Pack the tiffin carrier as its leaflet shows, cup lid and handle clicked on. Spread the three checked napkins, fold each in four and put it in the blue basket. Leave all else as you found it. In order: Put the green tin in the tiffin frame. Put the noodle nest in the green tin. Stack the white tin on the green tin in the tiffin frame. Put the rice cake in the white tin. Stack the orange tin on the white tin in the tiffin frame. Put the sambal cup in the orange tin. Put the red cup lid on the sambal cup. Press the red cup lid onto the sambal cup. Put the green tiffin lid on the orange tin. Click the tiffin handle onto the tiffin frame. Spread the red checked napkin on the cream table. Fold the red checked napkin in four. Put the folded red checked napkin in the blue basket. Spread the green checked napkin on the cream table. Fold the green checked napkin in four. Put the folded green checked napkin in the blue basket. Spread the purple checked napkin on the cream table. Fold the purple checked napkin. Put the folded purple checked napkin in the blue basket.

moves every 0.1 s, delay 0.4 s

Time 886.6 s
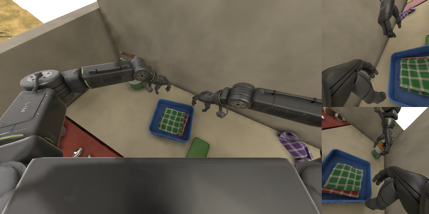C560 R547618321499600499435500576044t512511605i520568606m505568605r492534556l483533550e621555259 L496618346500600500412500453045t513489604i520432605m505432605r492466555l482467550e407566306 E500560

R541487505500518500500 L495489499500481500500
R529490503500513500500 L496492499500487500500
L498495499
R505498500
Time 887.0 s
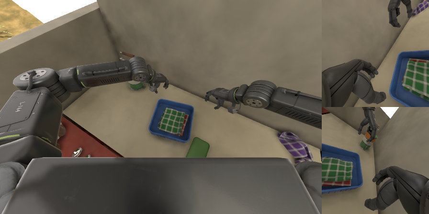C560 R564613324499600500456500590045t512511605i520568606m505568605r492534556l483533550e623552248 L495614346500600500427500432045t513489604i520432605m505432605r492466555l482467550e406565306 E500560

hold
hold
hold
R499497498 L499498498
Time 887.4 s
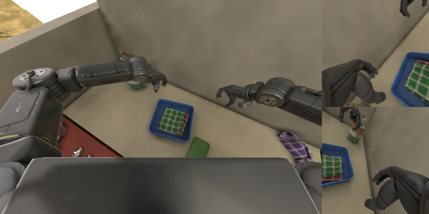C560 R571611325499600500467500594045t512510605i520568606m505568605r492534556l483533550e624551244 L494612346500600500435500424045t513489604i520432605m505432605r492466555l482467550e406565306 E500560

R499491498e500493502 L499492498e500491500
R498483499e500485502 L499483499e500483500
R498474499e500477502 L499474499e500475501
R498469499e500474501 L499469499e500472501
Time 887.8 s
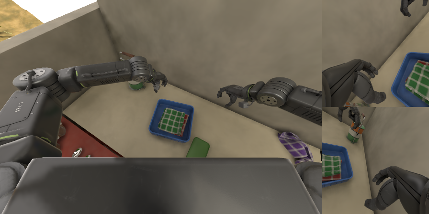C560 R572611325499600500467500594045t512510605i520568606m505568605r492534556l483533550e624550244 L494611346500600500435500424045t513489604i520432605m505432605r492466555l482467550e406565306 E500560

R499469499e500474501 L499470499e500472500
R499471499e500475501 L499471499e500473500
R499473499e500475501 L499473499e500475500
R499473499e500475501 L499474499e500475500
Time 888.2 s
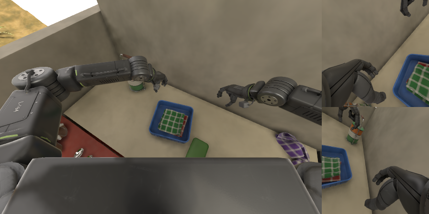C560 R571609325499600500467500594045t512510605i520568606m505568605r492534556l483533550e624550244 L494610346500600500435500424045t513489604i520432605m505432605r492466555l482467550e406564306 E500560

R499474499e500475502 L499475499e500475500
R499475499e500475502 L499475498e500475500
R499477499e500475502 L499477498e500476500
R499482499e500477503 L498483498e501480499
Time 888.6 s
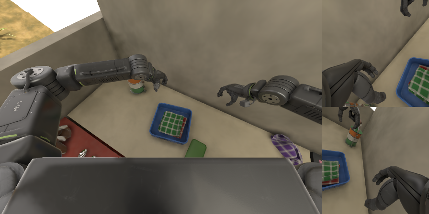C560 R571609325499600500467500594045t512510605i520568606m505568605r492534556l483533550e624550243 L494610346500600500435500424045t513489604i520432605m505432605r492466555l482467550e406563306 E500560

L498490499
hold
hold
R499499499
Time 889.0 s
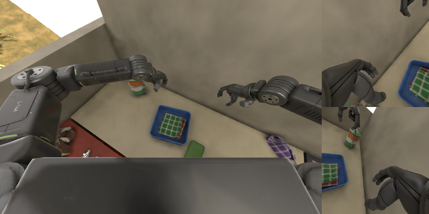C560 R571610325499600500467500594045t512510605i520568606m505568605r492534556l483533550e624550244 L494611346500600500435500424045t513489604i520432605m505432605r492466555l482467550e406564306 E500560

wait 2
L500507495501498501500t500498500i499501500
L500517492502497502500t500493500i499503500m500503500
L501530487502494503500t500498500m500502500
L502539483502492503500t500495500i500503500m500503500
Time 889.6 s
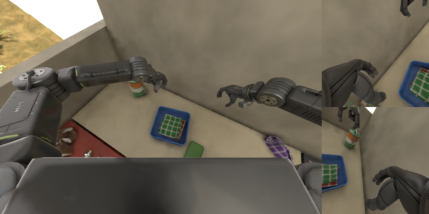C560 R571611325499600500467500594045t512510605i520568606m505568605r492534556l483533550e624551244 L494612346500600500435500424045t513489604i520432605m505432605r492466555l482467550e406564306 E500560

L503545480503491504500t500502500i500501500m500501500
L503548479503491504500
L503548479503491505500e515530495
L503548479503491505500e517529495
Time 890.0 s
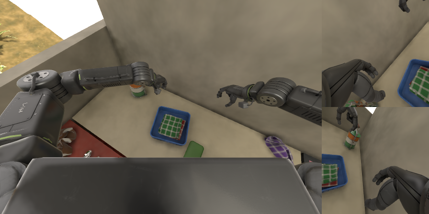C560 R571611325499600500467500594045t512510605i520568606m505568605r492534556l483533550e624551244 L494618343498600501438500421039t513486604i520434605m505434605r492466555l482467550e407570305 E500560

L503548479503491504500e518530493
L503548479503491504500e519531491
L503549479503491504500e520532489
L502549479503491505500e521531488
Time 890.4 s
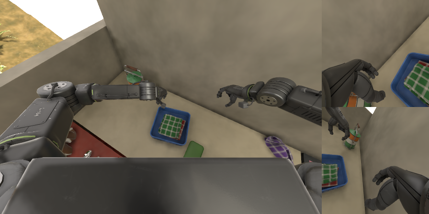C560 R571611325499600500467500594045t512510605i520568606m505568605r492534556l483533550e624551244 L495634337492600504447499415040t512487604i520435605m505435605r492466555l482467550e412580304 E500560

L501549482503492505500e521530487
L500549485503494505500e520527487
L498550487503495505500e519525486
L497549489503496505500e519523486
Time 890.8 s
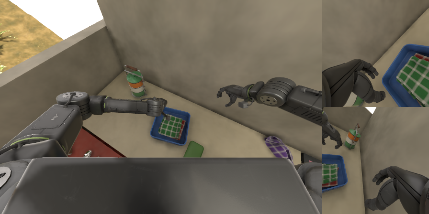C560 R571611325499600500467500594045t512510605i520568606m505568605r492534556l483533550e624551244 L496651331487599506457499410040t512487604i520435605m505435605r492466555l482467550e418590300 E500560

L497543491e517519488
L498533494502498503500
L498520496
hold
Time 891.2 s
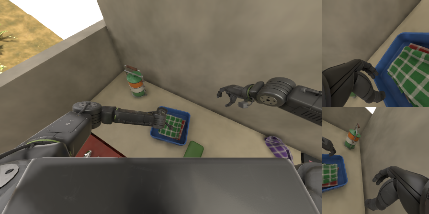C560 R571611325499600500467500594045t512510605i520568606m505568605r492534556l483533550e624551244 L496668326480598508463500407040t512487604i520435605m505435605r492466555l482467550e425599296 E500560

hold
hold
hold
L498500499t500495500i500504500m500505500
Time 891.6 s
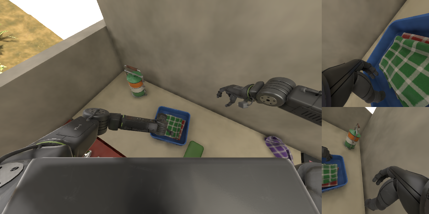C560 R571611325499600500467500594045t512510605i520568606m505568605r492534556l483533550e623551244 L495678324477597509466500406040t512487604i520435605m505435605r492466555l482467550e428603293 E500560

L498503499500498499500
L497505498499496499500m500505500
L497506498499495498500t500496500i500504500m500503500
L497506498499495498500t500498500i500501500m500501500
L497506498500495498500t500501500i500499500
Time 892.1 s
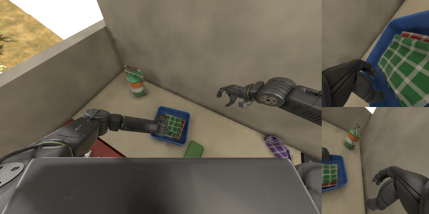C560 R571611325499600500467500594045t512510605i520568606m505568605r492534556l483533550e624551244 L495679324477597509466501406034t513484604i520438605m505438605r492466555l482467550e428603293 E500560

L497506498500495499500t500499500i500499500m500501500
L497507498500496499500t501493499i500503500m500504499r500500499
L498507498500496499500t500498500i500502500m500501500r500500501
L498507498500497499500t500496500m500502500r499500500
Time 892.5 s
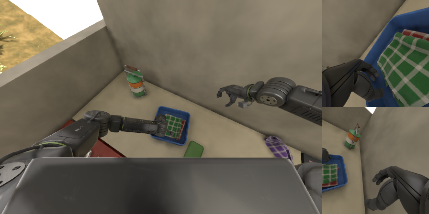C560 R571611325499600500467500594045t512510605i520568606m505568605r492534556l483533550e624551244 L494681324478597506472500404029t513481604i520440605m505441605r492466555l482467550e429605292 E500560

L499506498500497499500t499502501m500498501r500500501
L499506498500498499500
L499507499
L498507499t500501500
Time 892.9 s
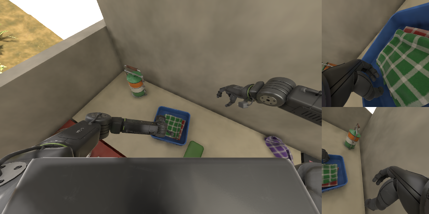C560 R571611325499600500467500594045t512510605i520568606m505568605r492534556l483533550e624551244 L494684323479598505476500403024t513478604i520441605m505443605r492466555l482467550e430606290 E500560

L499507499
L499506499
L500507499
L500506499
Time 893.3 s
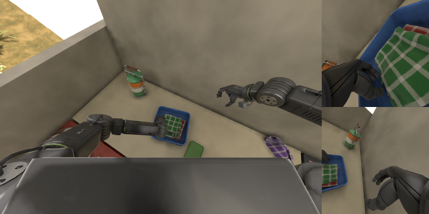C560 R571611325499600500467500594045t512510605i520568606m505568605r492534556l483533550e624551244 L494686323480598505478500402026t512479605i520441605m505441606r492466556l482467550e431607289 E500560

L500506499
L500504499
hold
hold
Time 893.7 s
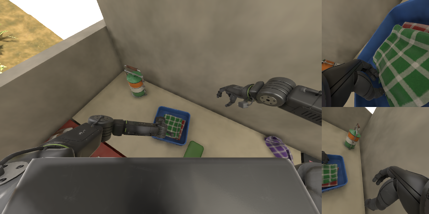C560 R571611325499600500467500594045t512510605i520568606m505568605r492534556l483533550e624551244 L494689323480598505478500402026t512480605i520441605m505441606r492466556l482467550e432608288 E500560

hold
hold
L499501499
L499502499t500498500i500501501m500503500
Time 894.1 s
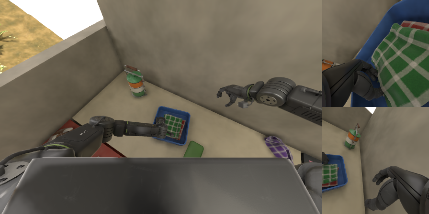C560 R571611325499600500467500594045t512510605i520568606m505568605r492534556l483533550e624551244 L494690323480598505478500402026t512480605i519441605m505441606r492466556l482467550e432609288 E500560

L499502500t500496499i500500501m500502499
L499501501t501490498i500503500m500505498r500500498l500500499
L499502502t501485496i500506498m500507497l500500498
L499502503t501487496i500506498r500500497
L500501503t501491497i500505499m500505499l501500498
L500500503r500500498l501499498
L500500503t500498500i500502500m500502500r500500498
L500500503t500498500i500502500m500502500r500500498l500500498
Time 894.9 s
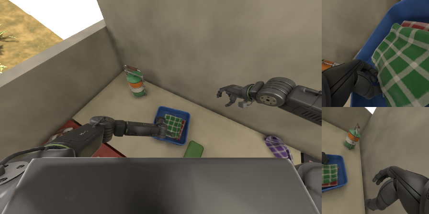C560 R571611325499600500467500594045t512510605i520568606m505568605r492534556l483533550e624551244 L494690324480598505478501402009t513468602i519446604m505448603r492466554l482467548e433609288 E500560

L500500503t500498500m500502500r500500498l500500498
L500500503t500497500i500502500m500503500r500500498e503497504
Lr500500498l500499498
Lt500496499i500503500
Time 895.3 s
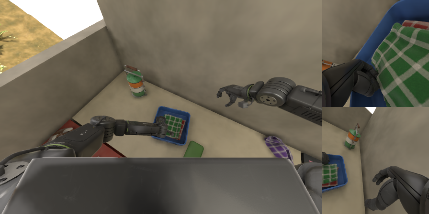C560 R571611325499600500467500594045t512510605i520568606m505568605r492534556l483533550e624551244 L495690325480598505478500402000t514462600i519450603m505451603r492466551l483467546e434609288 E500560

Lt500495498m500502499r499499498
Li500503499m500503499l500499499
Lt501494498i500503499
Lr500499499
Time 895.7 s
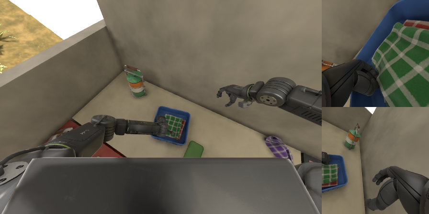C560 R571611325499600500467500594045t512510605i520568606m505568605r492534556l483533550e623551244 L495690326480598505478500402000t514462601i519451604m505454603r492467549l482466544e434608289 E500560

hold
Li499504499r500499500
Lr500499500
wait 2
L499501498t500495498m499501500l500500501
L498500496t500502500i500501500m500497501r500501502l500500502
L498500495t499509502i500497501m500493502r500501506l501502506
L498500494t499512503i501496501m500493502r500502507l500501504
Li501495501r500501505
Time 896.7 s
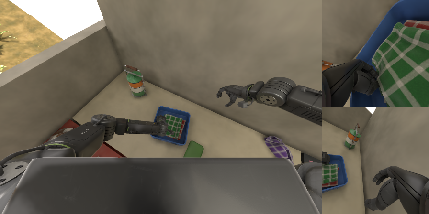C560 R571611325499600500467500594045t512510605i520568606m505568605r492534556l483533550e624551244 L495690326480598505478500402000t514462602i519452604m505455603r492464547l482465543e434608289 E500560

Li501496501l500500501
Lr500500502l500500501
Li500497501m500499500r500500501
Ll500500501
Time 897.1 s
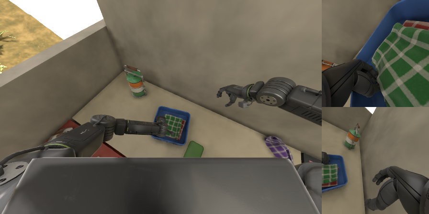C560 R571611325499600500467500594045t512510605i520568606m505568605r492534556l483533550e624551244 L495690325480598505478500402011t512472604i520449605m505448605r492466554l482466548e433608289 E500560

hold
Li501497501
Ll500500501
hold
Ll501501501
hold
L499501499502500499500
L499501499503500499500
L499501498503500499500
L498501498t500503500i501493501m500497500
L498501497
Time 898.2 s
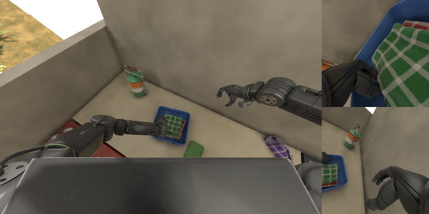C560 R571611325499600500467500594045t512510605i520568606m505568605r492534556l483533550e624551244 L495690325480598505478501402014t512474605i520448605m505447605r492466555l482467550e433608289 E500560

L498501496t500505500i501490501m500495500
L498501495t500505500i501491501
L497501494t501506500i501490500m500496500
L497501494i500491500m500496500
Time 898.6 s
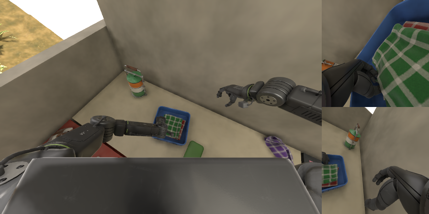C560 R571611325499600500467500594045t512510605i520568606m505568605r492534556l483533550e624551244 L495690325481598508478504402017t512475605i520446605m505446605r492466555l483467550e433609288 E500560

L497501494t500504500i500492500m500496500
L498501494t500506500i500492500m500495500
Lt500506500
Lt500506500i500497499
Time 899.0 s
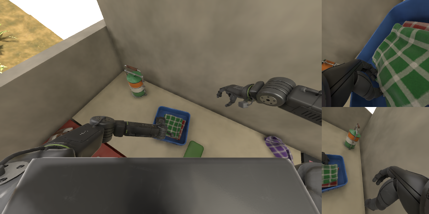C560 R571611325499600500467500594045t512510605i520568606m505568605r492534556l483533550e624551244 L494690324481598508478504403029t512481604i521437606m505441605r492466555l483467550e432609288 E500560

Li500500499
Lt501499500i499498500m500501500
Lt501491499i499503500m500503499r500500499l500500499
Lt502485498i499506500m500506499r500500497l500500498
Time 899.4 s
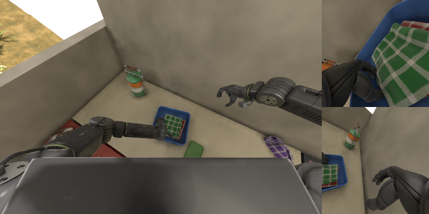C560 R571611325499600500467500594045t512510605i520568606m505568605r492534556l483533550e624551244 L494690322481598508478504402041t512486604i520429606m505436605r492466555l483467550e432609287 E500560

Lt502484497i500508499m500506498
Lt501489498i500507500m500505499l501500498
Lt500497500m500503500r500500498l501500498
Lt499502501i500502500r500500498
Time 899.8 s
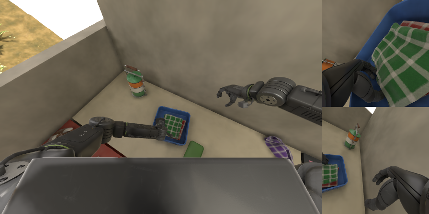C560 R571611325499600500467500594045t512510605i520568606m505568605r492534556l483533550e624551244 L494690322481598508478503402033t513480604i519431605m505438604r492467554l482467549e432609287 E500560

Lm500501501r500500498l500500498
Lt499503501r500499498
Lt500503501r500499499l500499499
Lt500503501r499499501l500499501
Li501500501
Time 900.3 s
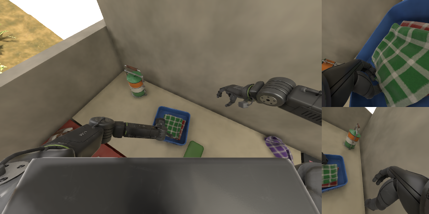C560 R571611325499600500467500594045t512510605i520568606m505568605r492534556l483533550e623551244 L494690322481598508478504402020t513472603i519437605m505443604r492467551l483467546e432609287 E500560

Lt500503501m500499501r500500502l500500502
Lr500500502
hold
Lt500501500m500501500l500500501
Lr500500501
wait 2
Lr500500501
hold
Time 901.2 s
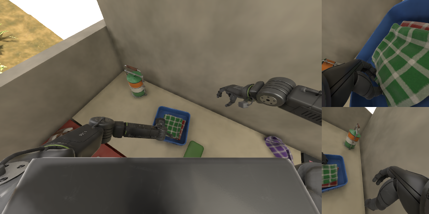C560 R571611325499600500467500594045t512510605i520568606m505568605r492534556l483533550e624551244 L494690322481598508478504402023t513476604i520438605m505444605r492466554l482467548e432609287 E500560

L499500499l500501501
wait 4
L499499499
hold
L499498499
L498495499
L497492499
L496486500
L496480500t500506501i500502500m500495500r500500501l501500501
L497471500t500511501i500497500m500490500e489489510
L498463500t500505501i500501500m500496500e488486512
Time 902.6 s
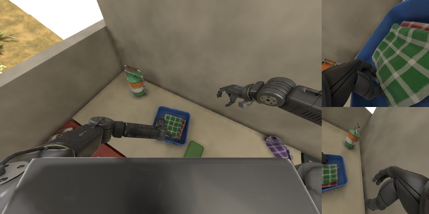C560 R571611325499600500467500594045t512510605i520568606m505568605r492534556l483533550e623551244 L494689322481598508478504402023t513476604i520437606m505444605r492466554l482468549e431609287 E500560

L499458500t500507500i500496500m500494500e488485513
L500458499t500505500i500496500m500496500e493476522
L499470499e498478521
Le501484516
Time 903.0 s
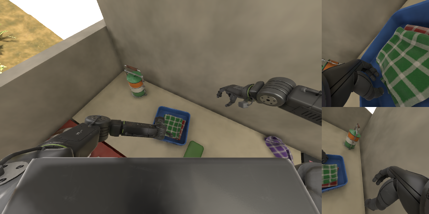C560 R571611325499600500467500594045t512510605i520568606m505568605r492534556l483533550e624551244 L493682322481598508478504403033t513483605i520437606m505437605r492466555l482468550e427606290 E500560

Lm500499500
L499498499
hold
hold
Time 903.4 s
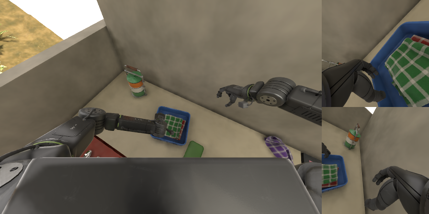C560 R571611325499600500467500594045t512510605i520568606m505568605r492534556l483533550e624551244 L493670322481598508478504403043t512488605i520433606m505433605r492466555l482468550e425599296 E500560

L497493498499502499500t500501500i500499500m500499500
L495486497498506497500
L492475496497510494500
L489467496495514493500
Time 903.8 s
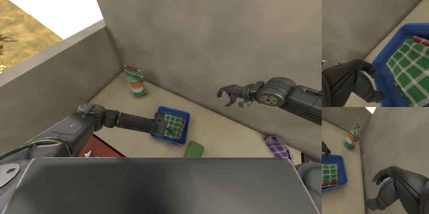C560 R571610325499600500467500594045t512510605i520568606m505568605r492534556l483533550e624551244 L493669322481598508478504402044t512489605i520433606m505432605r492466555l482468550e425599296 E500560

L485463496495515492500e460469505
L481463496495515492500
L470466495496513494500
L459470495497510496500
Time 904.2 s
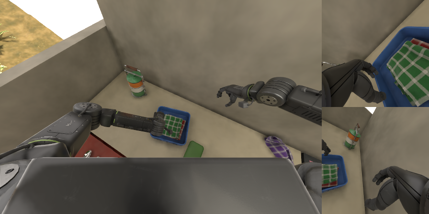C560 R571611325499600500467500594045t512510605i520568606m505568605r492534556l483533550e623551244 L491664321485599507471502404045t512489605i520432606m505432605r492466555l482468550e417594297 E500560

L451472496498508497500
L448474496498507497500e446462474
L447474496498507497500
L448474496498507497500
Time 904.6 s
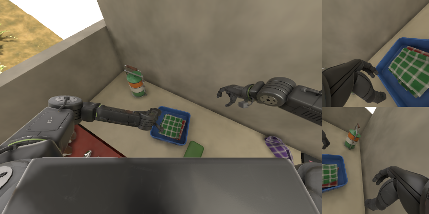C560 R571611325499600500467500594045t512510605i520568606m505568605r492534556l483533550e624551244 L485652320494600503456500410045t512490605i520432606m505432605r492466555l482468550e402583296 E500560

L448475495498507498500
L448477493498507498500
L447483488499507499500
L447488484499506499500
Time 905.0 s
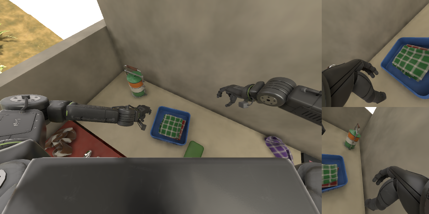C560 R572611325499600500467500594045t512510605i520568606m505568605r492534556l483533550e624551244 L468644319498600502448500415045t512490605i520432606m505432605r492466555l482468550e385571286 E500560

L447492480500506500500
L448494480500505500500
L455495482500504500500
L465496486500503500500
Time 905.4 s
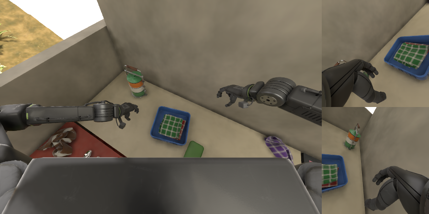C560 R572611325499600500467500594045t512510605i520568606m505568605r492534556l483533550e624551244 L451636317500600500441500419045t512490605i520432606m505432605r492466555l482468550e372560270 E500560

L479498492500502500500
L490499496
hold
hold
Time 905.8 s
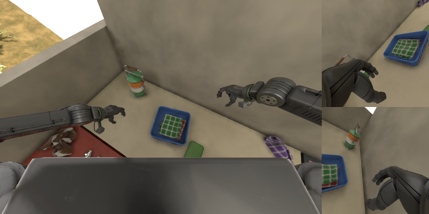C560 R572611325499600500467500594045t512510605i520568606m505568605r492534556l483533550e624551245 L434634311500600500437500423045t512490605i520432606m505432605r492466555l482468550e366555252 E500560

hold
hold
hold
hold
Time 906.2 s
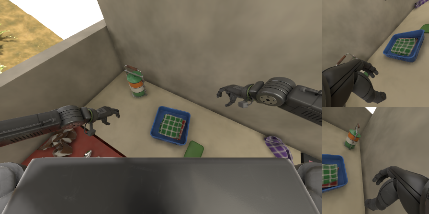C560 R572611325499600500467500594045t512510605i520568606m505568605r492534556l483533550e624551245 L430634310500600500435500424045t512490605i520432606m505432605r492466555l482468550e366554249 E500560

L501500499
L501501499
hold
hold
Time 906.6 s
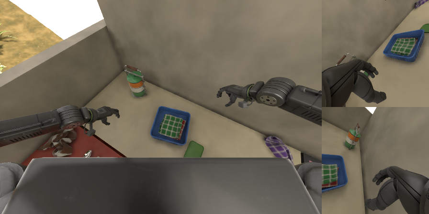C560 R572611325499600500467500594045t512510605i520568606m505568605r492534556l483533550e624551245 L430634310500600500436500424045t512490605i520432606m505432605r492466555l482468550e366554249 E500560

hold
hold
B500496494
B499488483
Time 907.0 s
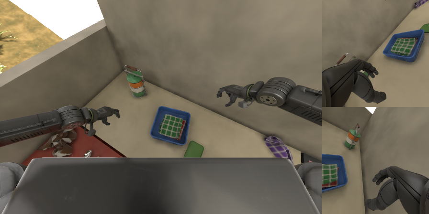C560 R572611325499600500467500594045t512510605i520568606m505568605r492534556l483533550e624551244 L431634310500600500436500424045t512490605i520432606m505432605r492466555l482468550e366554249 E500560

B499479469
B498471458
B497463447
L504498498 B496457438
B495453431
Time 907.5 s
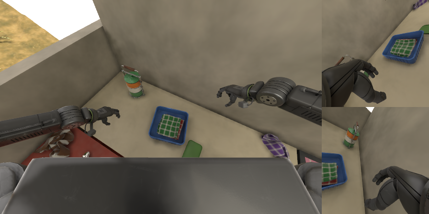C560 R572610325500600500467500594045t512510605i520568606m505568605r492534556l483533550e627551244 L432635310501600500436500424045t512490605i520432606m505432605r492466555l482468550e368554249 E500560

B495449426
B494447423
B494446422
B494447422
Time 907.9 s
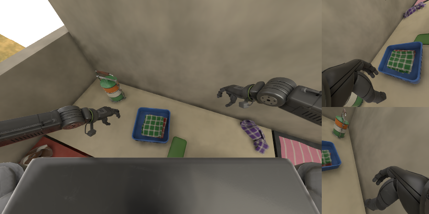C560 R572611325499600500467500594045t512510605i520568606m505568605r492534556l483533550e624551243 L431634309500600500435500424045t512490605i520432606m505432605r492466555l482468550e366554248 E500560

B495449425
B495453431
B496458438
B496464447
